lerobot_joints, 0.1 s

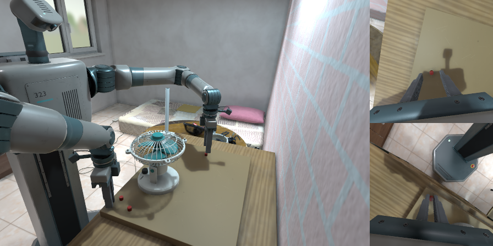R joints 105 13 -122 132 -98 59 82, 388 -36 45, 0 0 -100, -57 82 0, 14. L joints 82 70 -88 109 85 -86 -107, 530 448 77, 0 0 -100, 56 -83 0, 56. Torso joints 674. Base. Camera 889 -386 611, -46 79 -41, 85 52 3
{"right_j1.pos": 105.1, "right_j2.pos": 13.0, "right_j3.pos": -122.1, "right_j4.pos": 131.6, "right_j5.pos": -98.1, "right_j6.pos": 58.9, "right_j7.pos": 81.6, "right_grip.pos": 11, "left_j1.pos": 82.0, "left_j2.pos": 70.2, "left_j3.pos": -87.8, "left_j4.pos": 109.1, "left_j5.pos": 85.3, "left_j6.pos": -85.7, "left_j7.pos": -107.0, "left_grip.pos": 44, "t1.pos": 673.7, "forward.pos": 0.0, "left.pos": 0.0, "turn_left.pos": 0.0}

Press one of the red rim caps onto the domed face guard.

{"right_j1.pos": 107.3, "right_j2.pos": 13.3, "right_j3.pos": -121.1, "right_j4.pos": 132.1, "right_j5.pos": -95.4, "right_j6.pos": 58.8, "right_j7.pos": 80.4, "right_grip.pos": 0, "left_j1.pos": 82.0, "left_j2.pos": 70.2, "left_j3.pos": -87.8, "left_j4.pos": 109.1, "left_j5.pos": 85.3, "left_j6.pos": -85.7, "left_j7.pos": -107.0, "left_grip.pos": 44, "t1.pos": 673.5, "forward.pos": -0.2, "left.pos": -0.1, "turn_left.pos": 0.0}
